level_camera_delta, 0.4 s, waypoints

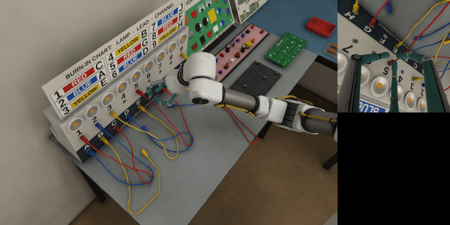R -48 788 641, -50 80 32, -50 3 -86, 18, tips 0 -19 199, 12 7 198, -10 8 198. Base. Camera 957, 1 82 58, 100 -1 0

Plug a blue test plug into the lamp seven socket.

R559546549493466480505t500501500i503501501m495501501 B500500500
